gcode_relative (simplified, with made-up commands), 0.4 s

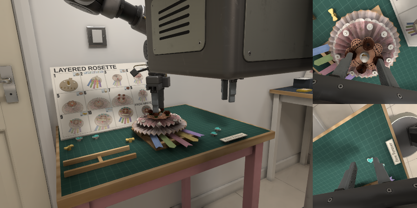R 378 -246 123, 0 0 -100, -97 23 0, 38. L 481 -4 101, 0 0 -100, 72 -69 0, 56. Base. Camera -167 301 279, 89 -41 -22, -43 -90 -5

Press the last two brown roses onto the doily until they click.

T2 G91 G1 X0.6 Y0.3 Z-8.5
